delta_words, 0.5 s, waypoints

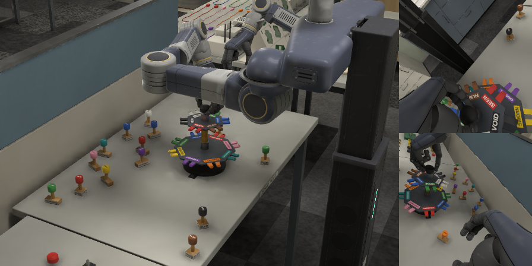R 146 779 1938, 9 97 -24, -93 0 -37, 42, tips 15 18 124, 23 76 126, 6 75 126, -10 40 66, -21 39 60. L 27 795 1660, -16 98 16, -72 -22 66, 27, tips 15 -25 125, 24 -67 125, 6 -67 125, -10 -43 56, -22 -42 51. Base. Camera 1005, 0 47 88, 100 -1 0

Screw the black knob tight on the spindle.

R right 0 open 1t500499500i500500500m500500500l500500500 L near 1 cw 23 close 15t500482496i499507498m500505498r500500500l500500500 B500500500
